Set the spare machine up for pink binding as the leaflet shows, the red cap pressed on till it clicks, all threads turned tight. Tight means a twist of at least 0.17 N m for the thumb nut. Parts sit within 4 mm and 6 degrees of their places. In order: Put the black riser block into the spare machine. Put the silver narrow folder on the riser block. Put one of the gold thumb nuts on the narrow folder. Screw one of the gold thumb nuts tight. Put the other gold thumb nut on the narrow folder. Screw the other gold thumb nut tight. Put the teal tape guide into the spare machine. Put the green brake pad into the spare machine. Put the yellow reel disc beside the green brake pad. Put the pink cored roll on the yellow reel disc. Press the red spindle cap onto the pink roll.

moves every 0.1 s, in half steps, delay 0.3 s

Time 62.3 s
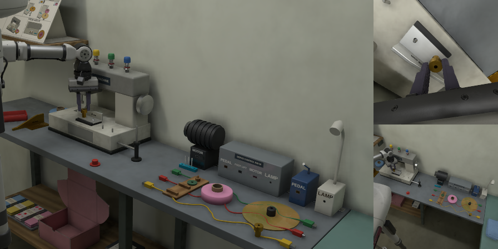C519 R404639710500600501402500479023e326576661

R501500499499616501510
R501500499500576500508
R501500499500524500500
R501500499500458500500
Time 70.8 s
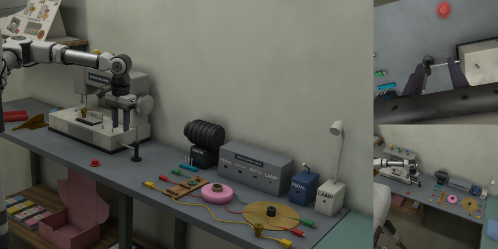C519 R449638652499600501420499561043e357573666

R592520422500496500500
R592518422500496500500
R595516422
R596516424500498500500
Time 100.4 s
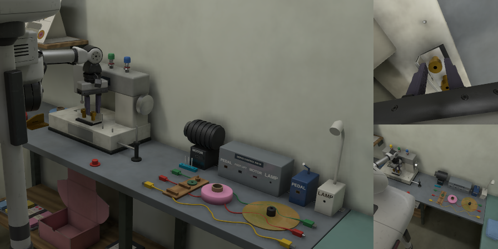C519 R414639701499600500428500431032e345579641

R500500500500480500500
R500500500500542500500
R499500497499592502500
R499500497499616502500
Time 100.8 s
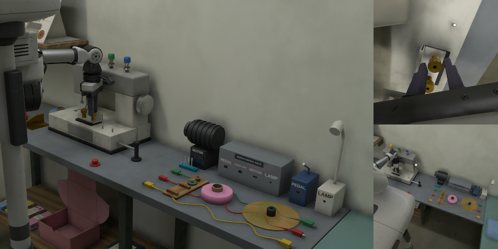C519 R414639701499600501483501401026e345578641

R499500497499620502500
R499500497499620502490e498508499
R499500497499622502500
R499500497499622502500
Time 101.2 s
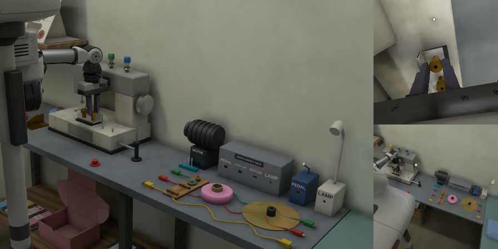C519 R414639702499600501428501431024e345578641

R501500498499622502500
R501500498501622503500
R501500498501614503500
R501500498501572503500
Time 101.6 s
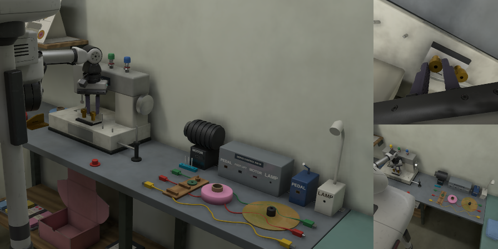C519 R414639701500600501400500510024e345579641

R501498498499530502500
hold
R501498498500502500500
R501498498500500500510
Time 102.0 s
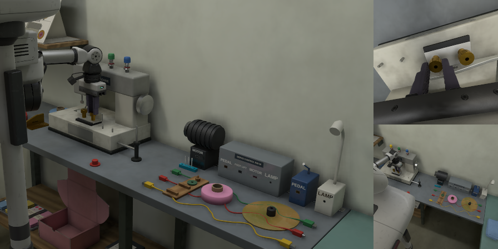C519 R414639702500600501426499567024e345579641

R501498498500502500508
R501498498500496500500
R501498498500454500500
R500500500500410500500e500502500
R500502500500386500500
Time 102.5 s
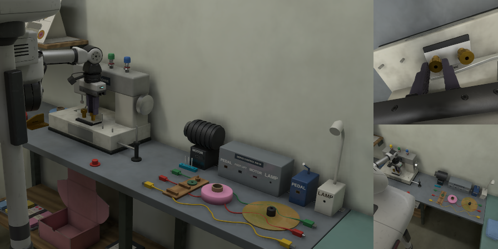C519 R414639701499600501427499568025e345579641

R500500500500382500500
R500500500501382498500
R500500500501382498500
R500500500498380499500
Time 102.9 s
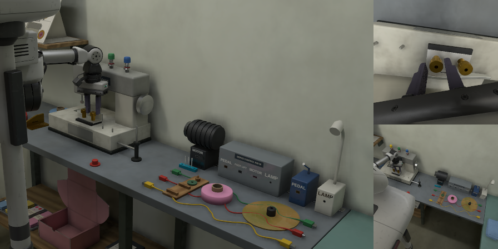C519 R414639701499600501402499521032e345579641

R500500500498380499500e500506500
R500500500500382500500
R500500500500390500485
R500500500501428498500
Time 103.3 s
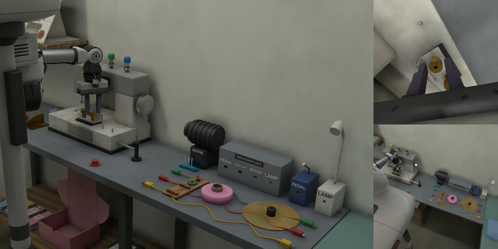C519 R414639701499600501421500439032e345578641

R500500500501478498500
R500500500500542500500
R499500497499592502500
R499500497499616502500
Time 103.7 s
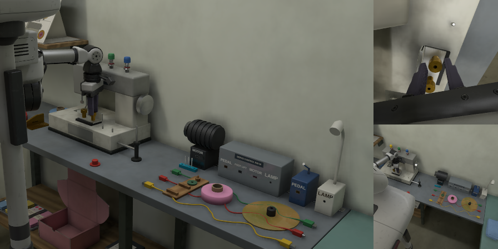C519 R414639701499600501482501402028e345579641

R499500497499620502500
R499500497499620502490
R499500497499620502500
R501500498499620502500
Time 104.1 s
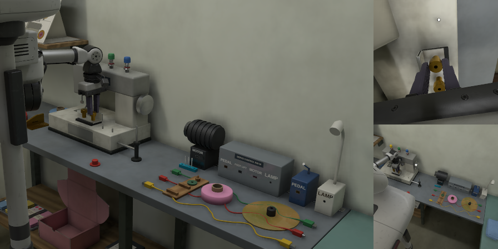C519 R414639701500600501436501423024e345579641

R501500498499620502500
R501500498501620503500
R501500498502612501510e498506499
R501500498502574501508
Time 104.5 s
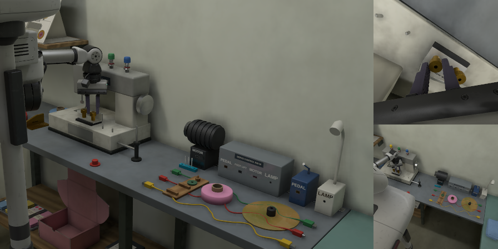C519 R414639701500600501400500499024e345579641

R501500498499522502500
R501500498499460502500
R501500498500410500500
R500500500501386498500
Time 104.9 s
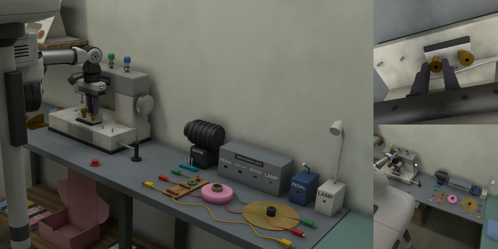C519 R414639701500600501425499566024e345580641

R500500500501382498500
R500498500498380499500e500502500
R500498500498380499500
R500500500498382499500
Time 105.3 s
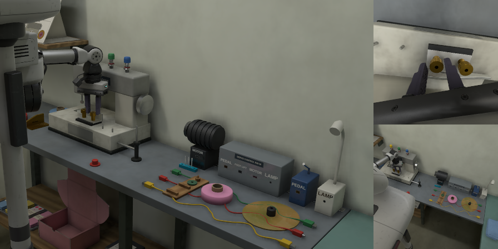C519 R414639701499600501402499521032e345579641

R500502500500382500500
R500500500500382500500
R500500500500388500486
R500500500500428500500
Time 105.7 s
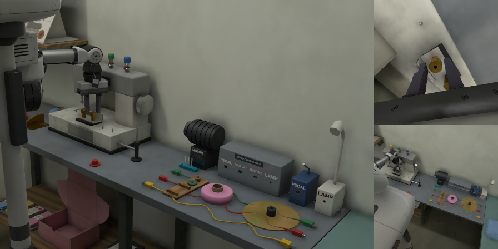C519 R414639701499600500421500439032e345579641

R500500500500480500500
R500500500500542500500
R500500500500590500500
R499500497500616500500e497508498
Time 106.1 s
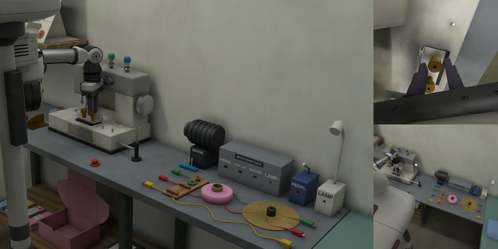C519 R414639701499600501482500402032e345578641

R499500497500620500500
R499500497499620502500
R499500497499620502490
R501500498499622502500
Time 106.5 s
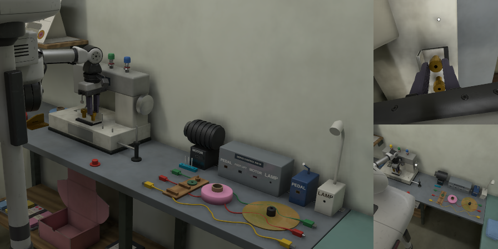C519 R414639702499600501436500423024e345578641

R501500498499622502500
R501500498502620501500
R501500498502612501510
R501500498500574500508
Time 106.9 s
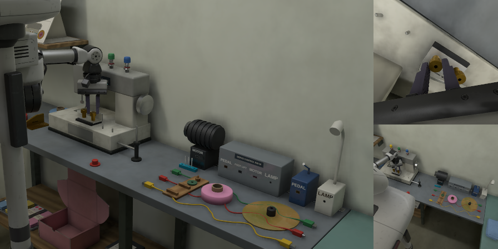C519 R414639701500600501400500499024e345579641

R501500498499524502500
R501500498499460502500
R501500498500410500500
R500498500501386498500e497504501
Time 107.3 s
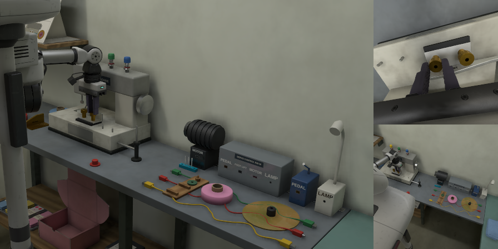C519 R414639701500600501425499566023e345579641

R500498500499380497500
R500500500498380499500
R498504499498382499500
R500500500500382500500
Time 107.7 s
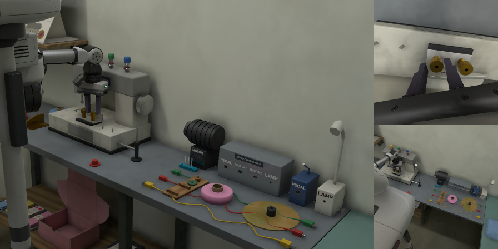C519 R414639701499600501402499521032e345579641

R500500500500380500500
R500498500500380500500
R500500500501390498486
R500500500501430498500
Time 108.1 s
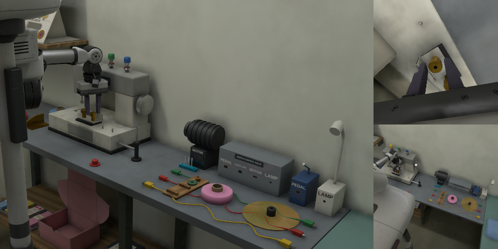C519 R414639701499600501421500439032e345579641

R500500500498480499500
R500500500500542500500
R499500497499592502500
R499500497499614502500
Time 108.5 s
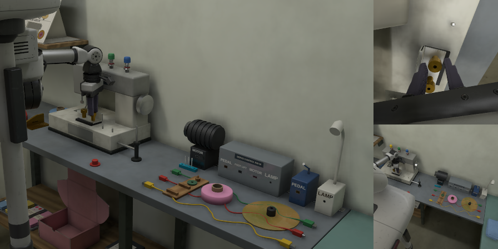C519 R414639701499600501482501402029e345578641

R499500497499620502500e502508501
R499500497500622500490
R499500497500620500500
R501500498499620502500
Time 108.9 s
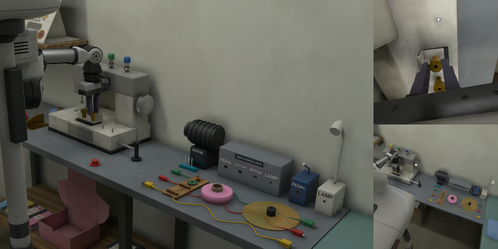C519 R414639701499600501436500423024e345578641

R501500498501620503500
R501500498502622501500
R501500498502614501500
R501500498499572502500
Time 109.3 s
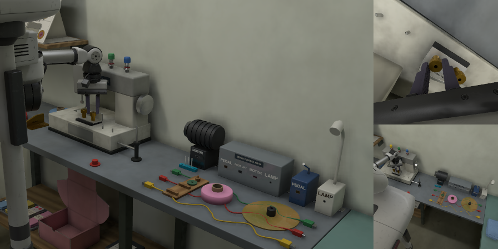C519 R414639701500600501400500499024e345579641

R501500498499528502500
hold
hold
R501500498500502500510
